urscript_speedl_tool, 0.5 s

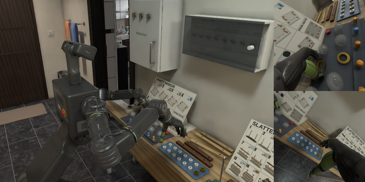R 165 624 923, -1 100 0, 84 1 55, 96, tips 15 -12 123, 21 106 124, 4 106 125, -13 107 122, -28 104 102. L 100 812 1397, 0 100 0, -95 0 30, 31, tips 15 -23 124, 24 -68 125, 6 -69 125, -10 -40 60, -21 -40 54. Base. Camera 831, 0 38 92, 100 0 0

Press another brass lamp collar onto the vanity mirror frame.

speedl(in_tool([0.000, 0.000, 0.000, 0.00, 0.00, 0.00]), a=5) # right
rq_move(0) # right
set_thumb([0.000, 0.000, 0.000]) # right
set_index([0.000, 0.000, 0.000]) # right
set_middle([0.000, 0.000, 0.000]) # right
set_ring([0.000, 0.000, 0.000]) # right
set_little([0.000, 0.000, 0.000]) # right
speedl(in_tool([-0.013, 0.013, -0.096, 0.00, 0.00, -0.05]), a=5) # left
rq_move(212) # left
set_thumb([0.000, 0.000, 0.000]) # left
set_index([0.000, 0.000, 0.000]) # left
set_middle([0.000, 0.000, 0.000]) # left
set_ring([0.000, -0.002, -0.006]) # left
set_little([-0.001, -0.001, -0.004]) # left
set_base([0.000, 0.000, 0.000])
